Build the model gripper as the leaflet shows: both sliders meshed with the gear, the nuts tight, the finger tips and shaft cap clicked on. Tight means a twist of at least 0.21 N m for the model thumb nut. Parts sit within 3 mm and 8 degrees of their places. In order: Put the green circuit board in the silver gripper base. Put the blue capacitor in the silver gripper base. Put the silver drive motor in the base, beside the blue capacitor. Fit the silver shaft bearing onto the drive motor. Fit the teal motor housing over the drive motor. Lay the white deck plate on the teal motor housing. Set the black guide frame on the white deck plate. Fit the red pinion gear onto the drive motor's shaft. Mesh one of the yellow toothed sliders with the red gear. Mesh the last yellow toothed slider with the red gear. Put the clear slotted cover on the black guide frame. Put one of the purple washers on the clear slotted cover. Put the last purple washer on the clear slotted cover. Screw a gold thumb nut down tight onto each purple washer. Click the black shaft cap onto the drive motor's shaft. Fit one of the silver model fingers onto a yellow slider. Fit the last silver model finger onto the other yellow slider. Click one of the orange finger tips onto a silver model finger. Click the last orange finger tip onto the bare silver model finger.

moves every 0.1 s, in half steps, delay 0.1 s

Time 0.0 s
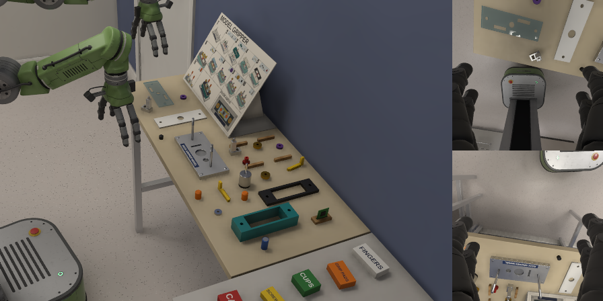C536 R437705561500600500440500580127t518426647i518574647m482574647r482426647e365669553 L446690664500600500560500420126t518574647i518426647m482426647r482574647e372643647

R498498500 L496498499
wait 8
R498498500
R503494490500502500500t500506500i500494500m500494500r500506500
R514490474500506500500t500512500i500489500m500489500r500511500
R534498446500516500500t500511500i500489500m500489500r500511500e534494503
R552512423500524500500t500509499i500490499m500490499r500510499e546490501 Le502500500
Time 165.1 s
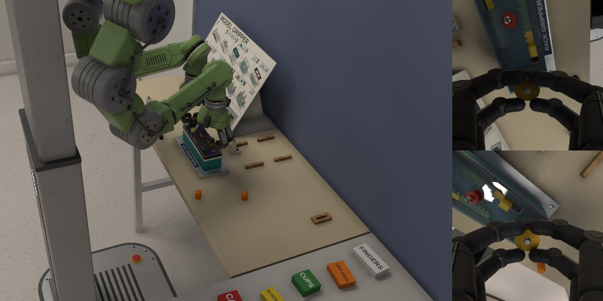C536 R504730576500600500585500448004t518491629i518510631m482508629r482489630e456671515 L487730610501600500400501493002t518508628i518490630m482490630r482510630e412685609

R499508497499626502500 L497506501500626500500
R499508497500626500500 L497506501500626500500
R498508499498628499500 L498506499502626501500
R500508500499628502500 L498506499502626501500
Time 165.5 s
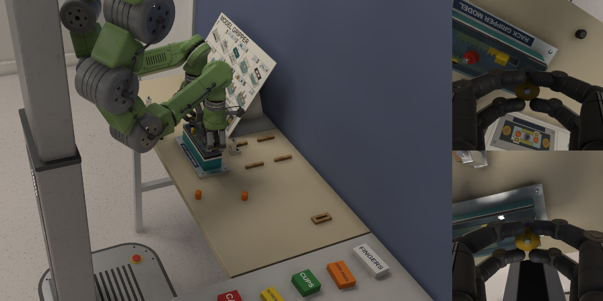C536 R504730576501600501513501401004t518491629i518510631m482508629r482489630e456673515 L487730610501600500431500572001t518508628i518491629m482490630r482510630e412684609

R501508498499626502500 L496506498499628502500
R501508498499626502500 L496506498499626502500
R501508498498626499500 L496506498499626502500
R501508498500626500500 L496506498500626500500
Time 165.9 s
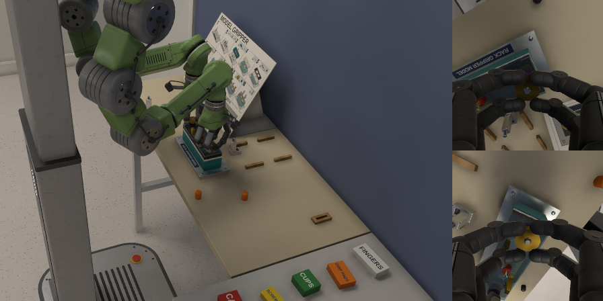C536 R504730576500600501431500428004t518491629i518510631m482508629r482489631e456676516 L488730610500600500513500599001t518508628i518491629m482490630r482511630e412683609

R501508498499628502500 L496506498500628500500
R501508498499628502500 L496506498502628501500
R501508498499626502500 L496506500501626503500
R501508498500626500500 L496506500499626502500
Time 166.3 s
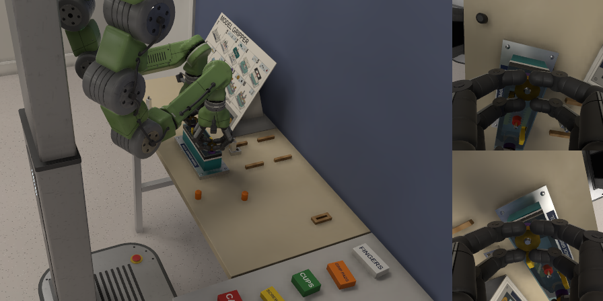C536 R504730576500600500400500509004t518491629i518510631m482508629r482489631e456678516 L488730610501600500586499551001t518508628i518491629m482490630r482511630e412682609

R501508498499626502500 L496506500499626502500
R501508498499626502500 L496506500500626500500
R501508498500628500500 L496506500502626501500
R501508498500628500500 L496506500502628501500
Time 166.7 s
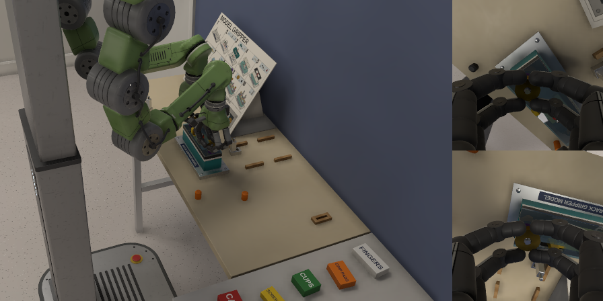C536 R504730576500600500445500583004t518491629i518510631m482508629r482489631e457680516 L488730610501600500594499465001t518508628i518491630m482491630r482511630e412680609

R501508498499626502500 L496506500500628500500
R501508498499626502500 L496506500499626502500
R501508498499626502500m500490495 L496506500501626503500i500510494
R501508498500626500500t500503499i500492495m500495498r500509495 L496506500502626501500t500499500i500507496m500507496r500491495
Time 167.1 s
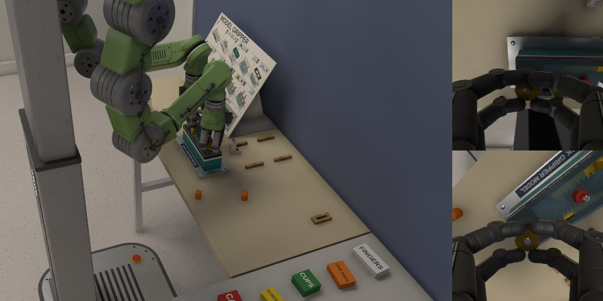C536 R504730576500600500531500595004t518491629i518510631m482507628r482489631e457682517 L488730610500600500531500405000t518508627i518491630m482491630r482511630e411678609

R501508498500618500500t500498501i500499498m500503501r500501498 L496506500500618500500t500504502i500499499m500500499r500498498
R501504498499578502500t500494502i500504500m500508503r500496500 L496504500500576500500t500507503i500494500m500495500r500503500
R501502498t500493502i500505500m500509503r500495500 L496502500500532500500t500508504i500493501m500494501r500504501
R501500498t500493503m500509504r500495501 L496498500t500509505i500493502m500493502r500505501
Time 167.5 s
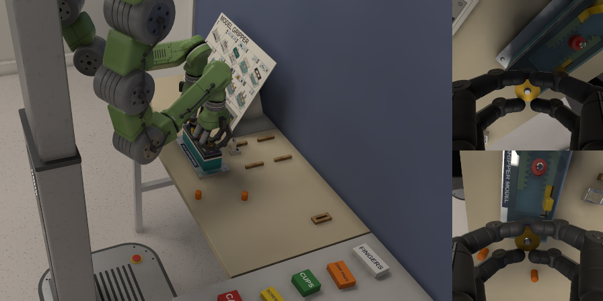C536 R504730576500600500583500556008t519489629i518512630m482510628r482488630e457683517 L487730610500600500466500406004t518511628i518490629m482490629r482512630e411676609

R498496499500494500500r500498500 L497494501500494500500t500504502i500493503r500502501
R497494501501452498500t500499500m500501500 L496496503500452500500t500501500m500494502r500501500
R497496501501406498500t500501500 L498498504500406500500t500499499i500494502m500495502
R497500501500382500500 L496500503500382500500i500498501m500499501
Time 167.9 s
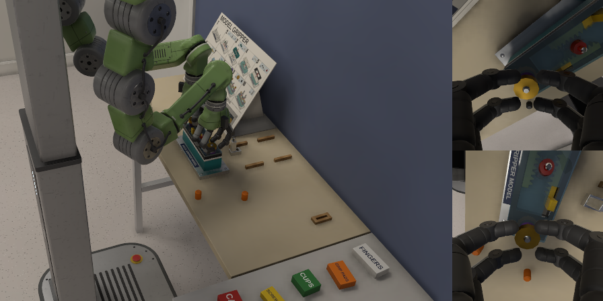C536 R504730576500600500568500573016t519483631i518515630m482516631r482485630e457683517 L487730610500600500488500401016t518516631i518484631m482484631r482515631e411676609

R498500499498378499500t500501500m500499500 L498500499500376500500t500499500i500501500m500502500
R498500499500376500500 L501498498500376500500i500502499
R498500499500376500500 L499498497500376500500i500502499m500502499
R498500499500378500500 L498500499500378500500
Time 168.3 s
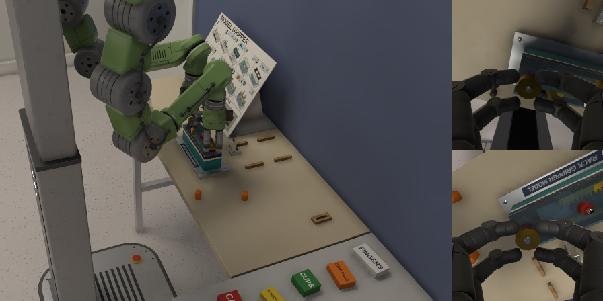C536 R504730576500600500486500599015t519484631i518515630m482515631r482485630e457682516 L487729610500600500570500428015t518515631i518484631m482484631r482515631e411678609

R498500499500376500500 L498500499500378500500
R498500499500376500500 L500500500500376500500
R500498500500378500500 L498500499500376500500
R498500499500378500500 L498500499500378500500
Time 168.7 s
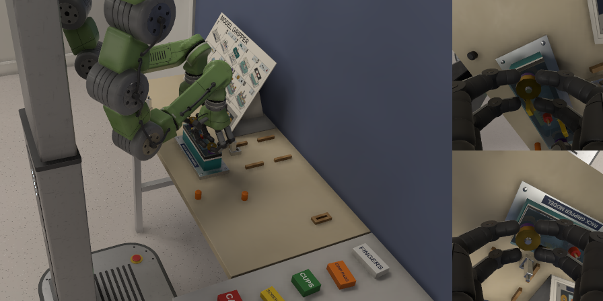C536 R504730576500600500414500551015t519485631i518515630m482515631r482485630e457680516 L487730610500600500600500509014t518515631i518485631m482485631r482515631e411680609

R498500499500376500500 L498500499500378500500
R498500499500376500500 L498500499500376500500
R500498500503376499500 L498500499499376502500
R498498499502378501500 L500498500500378500500
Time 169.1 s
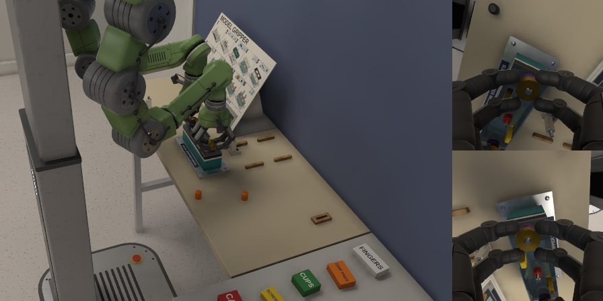C536 R504730576500600500406500465015t519485631i518515630m482515631r482485630e457678516 L487730610500600500555500584014t518515631i518485631m482485631r482515631e411682609

R498500499500378500500 L498500499500376500500
R498500499501376498500 L498500499500376500500
R498498499501376498500 L498500499500376500500
R498500499500376500500 L500498500500378500500
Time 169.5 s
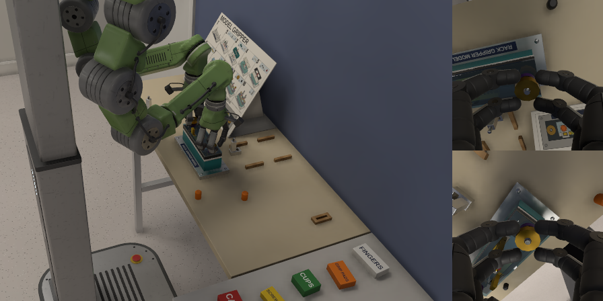C536 R504730576500600500469500405015t519485631i518515630m482515631r482485630e456676516 L487730610500600500469500595014t518515631i518485631m482485631r482515631e412683609

R498500499500376500500 L498500499500378500500
R499500497500376500500 L498500499500376500500
R498498499500378500500t500503500i500497500m500497500r500502500 L498500499500376500500t500498500i500503500m500503500r500497500
R500500500502378501500t500505500i500495500m500495500r500504500 L498498499500376500500t500495500i500505500m500505500r500495500
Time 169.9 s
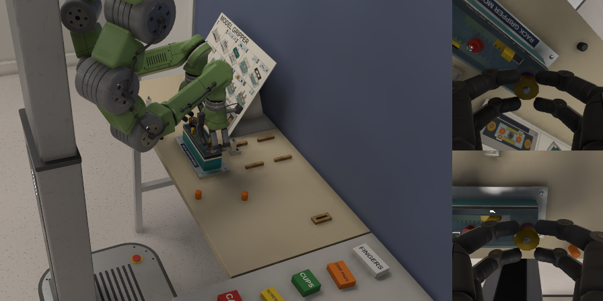C536 R504730576500600500555500416015t519485631i518515630m482515631r482485630e456673516 L487730610500600500406500535014t518515631i518485631m482485631r482515631e412684609

R500500500502384501500t500505500i500495500m500495500r500504500 L500498500500386500500i500505500m500505500r500495500
R498504499500426500500t500504500i500495500m500495500r500505500 L498504499500428500500t500496500i500505500m500505500r500495500
R498508499t500504500i500495500m500495500r500505500 L498508499501472498500t500496500i500505500m500505500r500495500
R498506499500496500500t500503500i500495500m500495500r500505500 L497508501t500496500i500505501m500501500r500495500
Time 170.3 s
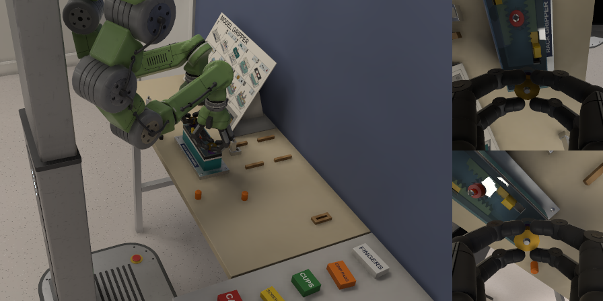C536 R504730576500600500595500468003t519491631i518510631m482509631r482490630e456671516 L487730610500600500404500471003t518510631i518491630m482490631r482510631e413685609

Rt500504500i500495500m500495500r500505500 L496508500500500500500t500501500r500494500
Rt500504500r500505500 Lt500499498i500502499m500503498r500497498
Rt500503498i500494497m500494497r500505497 Lt500496497i500507496m500508496r500494496
R499506497500510500500t500506495i500489493m500489493r500511494 L496508500499510502500t500493495i500511493m500512493r500489492
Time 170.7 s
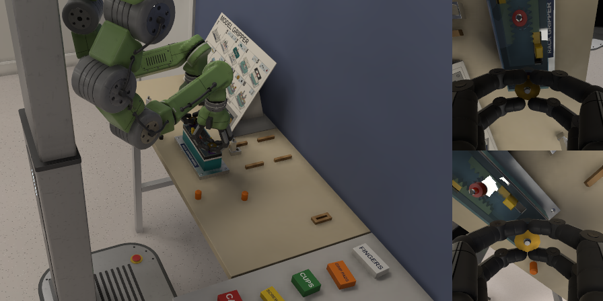C536 R504730576500600500595500468000t519493632i518508632m482507632r482491632e456671516 L488730610501600500405501469001t518509630i518491630m482490631r482508631e412685609

R499506497500550500500t500509493i500485490m500485490r500515491 L496508500499552502500t500492495i500512493m500513492r500488492
R498504499500596500500 L496508500499596502500
R498504499500620500500 L496506500500620500500
R498504499500626500500 L496506500500626500500
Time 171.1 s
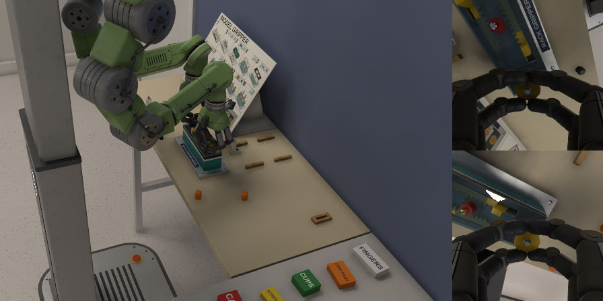C536 R504730576500600500572500430000t519494631i518508631m482507631r482491631e456672515 L488730610500600500401500514001t519508630i518492629m482492630r482508629e412685609

R498504499500626500500 L496506500502626501500
R500504500498626499500 L496506500502626501500
R500504500500626500500 L496506500501626503500
R500504500500626500500 L496506500501628503500
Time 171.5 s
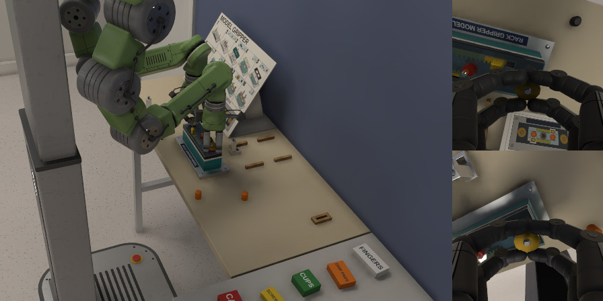C536 R504730576500600500491500400000t519494630i518508631m482507631r482491631e456675516 L488730610501600500449500586000t519508630i518492629m482492630r482508630e412684609

R500504500500626500500 L496506500500628500500
R500504500498626499500 L496506500500626500500
R501504498498626499500 L496506500500626500500e496500500
R501504498500626500500e502508501 L496508500502626501500
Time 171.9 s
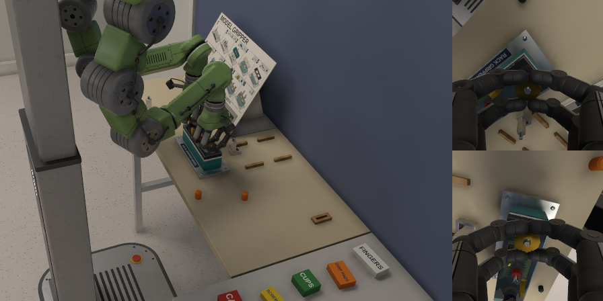C536 R503730576500600500417500445000t519494630i518508631m482507631r482491631e456677516 L488730610500600500535500594000t519508630i518492629m482492630r482508630e412683609

R501504498500628500500 L496508500502626501500e496498500
R501504498499628502500 L496506500500626500500e496498500
R501504498499626502500 L496506500499628502500
R501504498500626500500e500502500 L497508501500626500500
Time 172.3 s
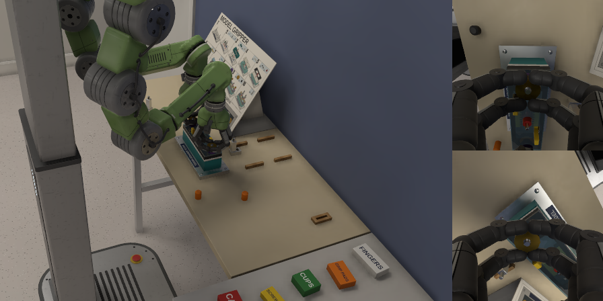C536 R503731576500600500405500531000t519494630i518508631m482507631r482491631e456679516 L487730610500600500595500531000t519508630i518492629m482492630r482508630e412682609

R501504498498626499500 L496506500500626500500
R501504498497626501500 L496506500500626500500e496496500
R501504498499626502500 L497508501500628500500
R501504498500628500500 L497506501500628500500
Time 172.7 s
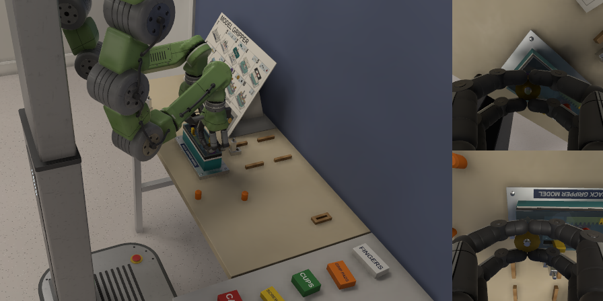C536 R504731576500600500465500593000t519494630i518508631m482507631r482491631e457680516 L487730610500600500584500445000t519508630i518492629m482492630r482508629e412680609

R499504497500628500500 L496506500502626501500
R499504497500626500500 L496506498502626501500
R499504497499626502500 L496506498499626502500
R499502497499618502500t499508495m500485491r500513492 L496506498499618502500m500512493r500488494
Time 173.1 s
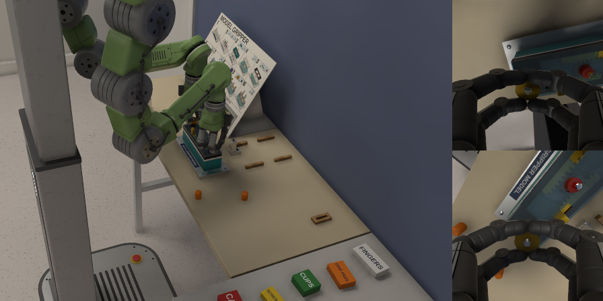C536 R504731576501600500550499586000t519493630i518507631m482508632r482492631e457683516 L487730610500600501510500400000t519508630i518492629m482492630r482508629e411679609

R499502497500576500500t499504496i500492494m500490493r500508494 L496506498500574500500t500497497i500508496m500507495r500493496
R499500497500528500500t499497499i500502498m500499497r500498498 L496504498500524500500t500504500i500499499m500498499r500501499
R501498498500500500500t500493501i500510500m500507499r500489501 L496502498499498502500t500509501i500494501m500491501r500507501
R501494498500490500500t500493501i500512500m500508499r500487501 L496500498499490502500t500510502i500493501m500489501r500508501
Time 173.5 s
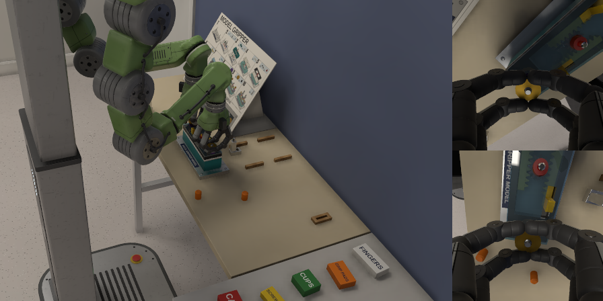C536 R504731576500600500581500559000t518490630i518505630m482509631r482496629e457683516 L487730610500600500470500405001t519508629i518490629m482493629r482509629e411678609

R501490498499488497500t500494501i500514501m500508500r500485502 L496496498500488500500t500508502i500492502m500490502r500507502
R501488498499480497500t500498500i500516502m500504500r500483503 L496494498500482500500t499503501i500497501m500496501r500503501
R501486498501452498500i500517503m500501501r500481504 L497496496500452500500t499500500
R500486500503420499500i500518503r500480504 L499498497500418500500m500501500
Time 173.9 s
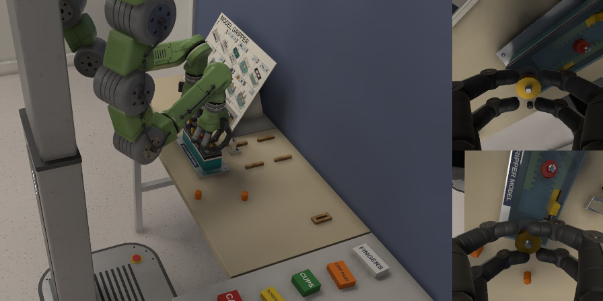C536 R503731576499600499571501570009t518483631i518508628m482517630r482494628e457683516 L487730610500600500482500402018t518517631i518483631m482483631r482516631e411678609

R498490499501404498500i500514502m500499500 L499498497501402498500
R499500497500400500500i500499500r500501500 L498500499500400500500
R500500500500400500500i500494500r500507499 L500500500500398500500
R500500500500398500500i500493500 L500500500500398500500
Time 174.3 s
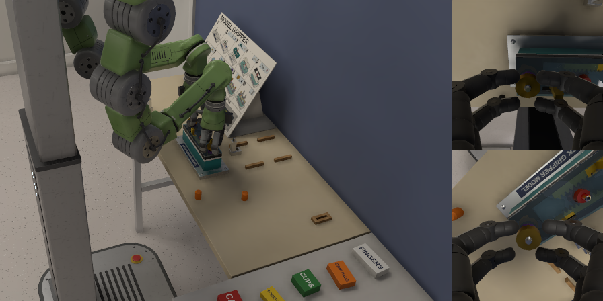C536 R504730575500600500510500599023t518484631i518522631m482516631r482478631e457682516 L487730610500600500550500413017t518517631i518484631m482484631r482516631e411679609

R500500500500398500500 L498500499500398500500
R498500499500398500500 L498500499500398500500
R498500499500398500500r500501500 L498500499500398500500
R498500499501406498500t500501500i500497500m500497500r500503500 L498500499500406500500t500497500i500503500m500503500r500497500
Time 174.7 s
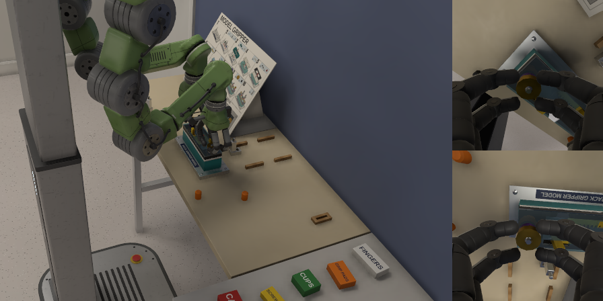C536 R504730576500600500441500580018t518484631i518517631m482516630r482483631e457681516 L487730610500600500595500470017t518517631i518484631m482484631r482516631e411681609

R498502499501440498500t500504500i500495500m500495500r500505500 L498502499500440500500t500495500i500505500m500505500r500495500
R498504499500476500500t500505500i500495500m500495500r500505500 L498506499i500505500m500505500r500495500
R498506499t500504500i500495500m500496500r500504500 L500504500500496500500t500496500i500504500m500504500r500498500
Rt500499499i500498499m500499499r500501499 L498504499t500500499i500502498m500502498r500497498
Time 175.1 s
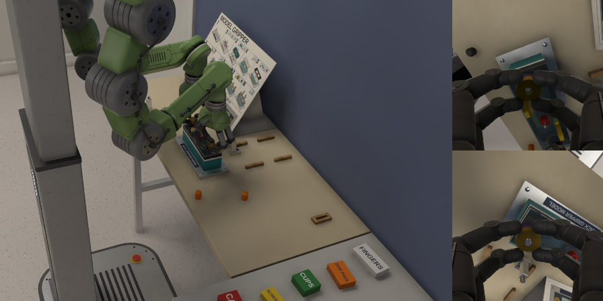C536 R504730576500600500416500554009t518488631i518512631m482512631r482488631e457680516 L487730610500600500600500506007t518512631i518488631m482488631r482512631e411682609

R498502499t500502498i500494497m500495497r500505497 Lt500499498i500505497m500504497r500494497
R498502499500506500500t500504497i500493495m500493496r500507496 L498502499500506500500t500497496i500507495m500507495r500492495
R498500499500534500500t500503499i500495497m500494498r500505498 L498502499500534500500t500496497
R501498498501566498500t500503499i500494497m500495498r500506498 L498500499500566500500t500494497i500507497m500508496r500491496
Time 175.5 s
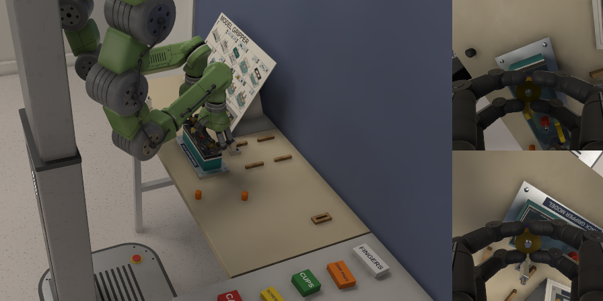C536 R504731576500600500418500557003t518490629i518509629m482509629r482491629e457680516 L487731610500600500600500502004t518511629i518491628m482490629r482510629e411682609

R501498498501582498500t500503499i500493497m500493497r500507497 L498498499500582500500t500495498
R501498498500586500500t500504498i500493496m500491496r500507496 L498498499500584500500t500494498i500508497m500509496r500490496
R500498500500586500500t500505497i500494496m500490495 L498498499500584500500t500494497i500510496m500509495r500489495
R500496500500586500500t500506497i500495496m500488494r500504497 L498500499500586500500t499494497i500511495m500509495r500487494
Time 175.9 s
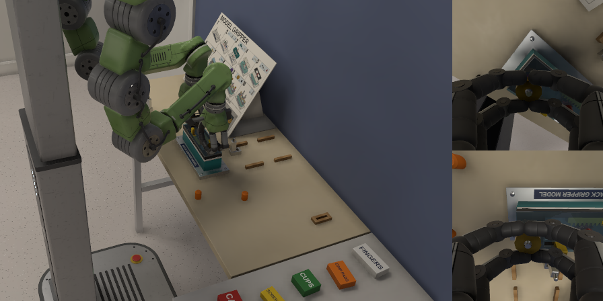C536 R504732576500600500462500592000t519491629i518503628m482509629r482497628e457681516 L487731610500600500585500448000t519507628i518491629m482496629r482510629e411681609

R501496498500588500500i500495496r500505497 L498500499500586500500i500513494
R501496498500584500500t500508497i500494496m500487494r500506496 L498500499500580500500
R501496498500556500500 L498500499500552500500
Ri500493495r500507495 L496502498501524498500
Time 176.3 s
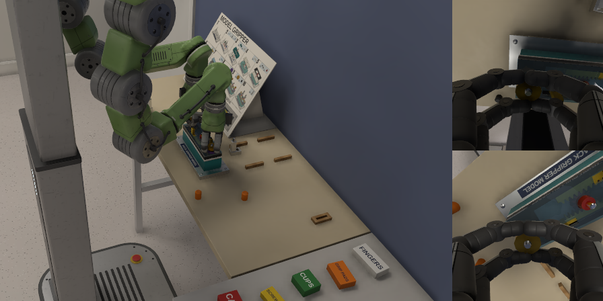C536 R504731576500600500515500599000t519491629i518502628m482509629r482497628e457682516 L487731610500600500544500410000t519504627i518490631m482498628r482510631e411679609

R501496498500512500500t500508496m500486493r500507495
L496502498500502500500t500497499i500515492m500506497r500484492
hold
hold
R501496498500508500500i500493495r500507495 L496504498500522500500
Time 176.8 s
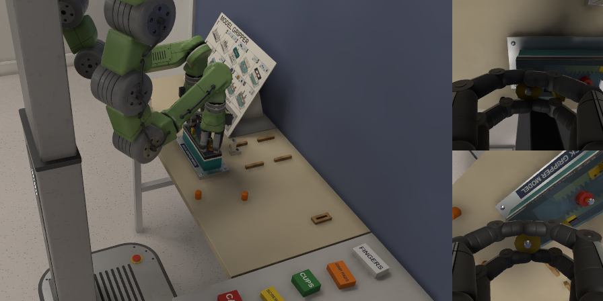C536 R504731576500600500517500598000t519491630i518502629m482509630r482498628e457682516 L487731610500600500540500408000t519503627i518491631m482499627r482510631e411679609

R501494498500504500500t500505497i500498497m500491495r500502497 L496504498500544500500
R501492498501498498500t500498500i500507500m500500499r500493501e502498501 L496504498500554500500e500504500
R501492498501494498500t500494501i500513502m500506501r500487502e498492499 L496504498500552500500t499498499i500516491m500506497r500482491
R500488500500494500500t500494501i500514502m500506501r500486503 L496504498500534500500i500517491
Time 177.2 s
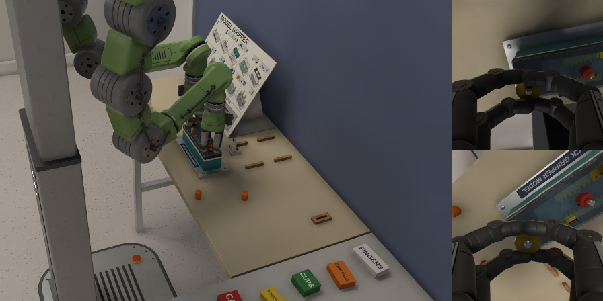C536 R504731576500600500514500599000t519490630i518503628m482510630r482497628e457682516 L487731610500600500518500402000t519500627i518490631m482501627r482512631e411679609

R500486500500494500500i500516503m500505501r500483504 Lm500505497
R500488500501496498500i500517503r500482503 L497504496t499499499i500519491r500479490
Ri500517503m500501500r500482503
Ri500506501r500495501 Li500519490m500505496
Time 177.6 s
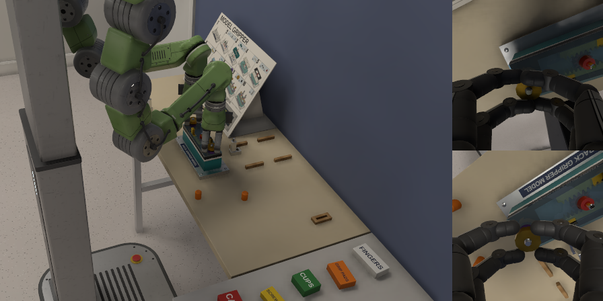C536 R504730576500600500508500600015t519485631i518515630m482516631r482485630e457681516 L487730610501600500505500400000t519499627i518489632m482502627r482513632e411678609

Ri500498500r500503500
Ri500495500r500506500
Ri500495500 L497504496499500502500t499503500i500514493m500500499r500484493
R498496499 L497502496499496502500t499511503i500504497m500490502r500495497
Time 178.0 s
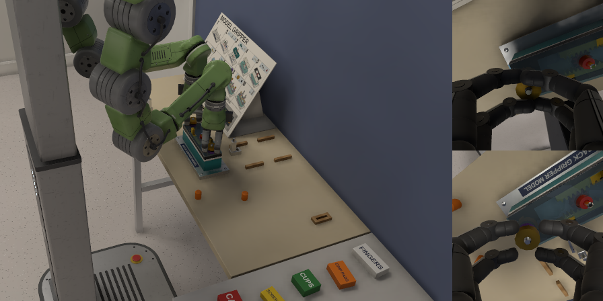C536 R504730576500600500508500600019t519484631i518519631m482516631r482482631e457681516 L487730610501600500504500400000t519499627i518489632m482502627r482513632e411678609

R503486499 L496500498500494500500t499516503i500496498m500483503r500502498
R513476500500496500500t500496500i500503500m500503500r500497500 L497498496500490500500t499518504i500496499m500481504r500503498
R547480504500488500500t500495500i500505500m500505500r500495500 L497494496500488500500t499520506m500477505
R582492510500478500500 L497488496500490500500t499523508m500474507
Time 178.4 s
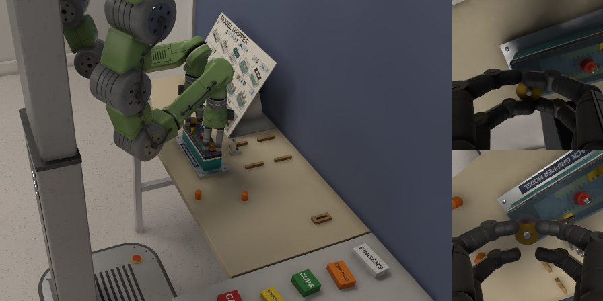C536 R505728576500600500507500600018t519483631i518517631m482517631r482483631e458681517 L487731610500600500511500401000t519501624i518486630m482501625r482515631e411679609

R609502514500470500500 L498476499500494500500t499525508i500499500m500472507
R618510513500466500500 L496466505499498502500t499523508i500501500m500474508r500498500
R618512512501464498500 L491470538501492507500t500511502i500495500m500487503r500504500
R614512512501466498500 L482482571498484514500t500499499i500494500m500500499r500506500
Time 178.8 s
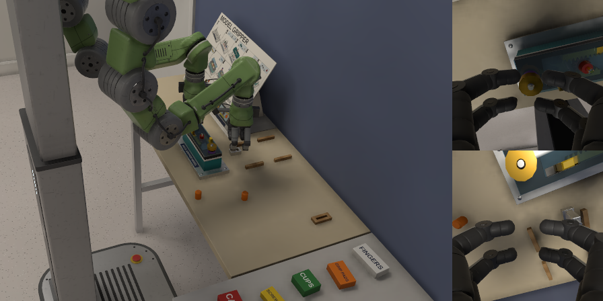C536 R526728579499600500488500599026t519479631i518521631m482521631r482479631e470679529 L487727611499600499518499402024t518525632i518485631m482476631r482516630e411678609

R600510512501472498500 L453492571495476520500t500495498m500505499
R582508510501478498500e537492520 L425500551494472522500e480470491
R555506506502486496500e524500511 L420512524496474518500t500497499e467468486
R531502504 L434524504496480514500e470480488
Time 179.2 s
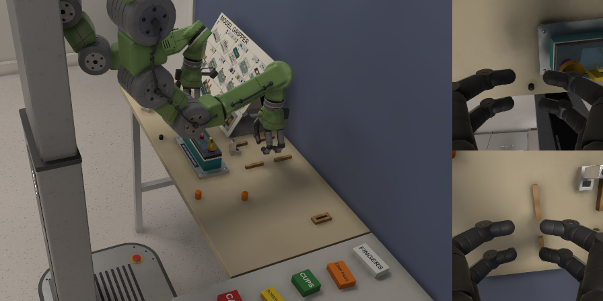C536 R547730581499600500467500595026t519479631i518521631m482521631r482479631e485676537 L478725624488599495533499406028t518523631i518479631m482477631r482521630e411674607

R513498501498498499500 L458528496498488510500
R503498499 L482524496499494506500
L498514499
hold
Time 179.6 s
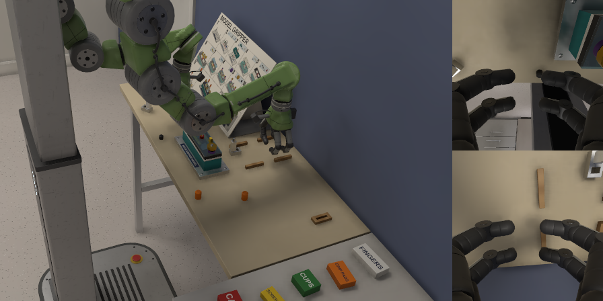C536 R552731582500600499465500594026t519479631i518521631m482521631r482479631e488675539 L469730624481598491542500409026t518522630i518479631m482478631r482522630e407672606

Re497492496
hold
hold
hold
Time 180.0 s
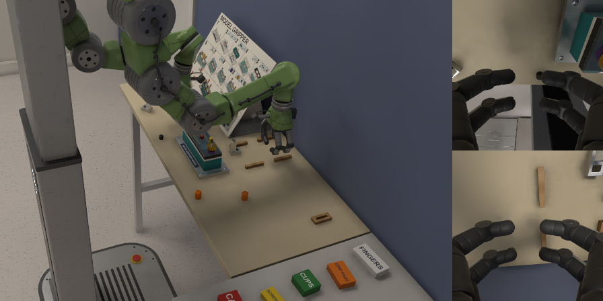C536 R552731582500600499465500594026t519479631i518521631m482521631r482479631e488675539 L469731624481598491542500409026t518522630i518479631m482478631r482522630e408672606

hold
L499500497
hold
hold
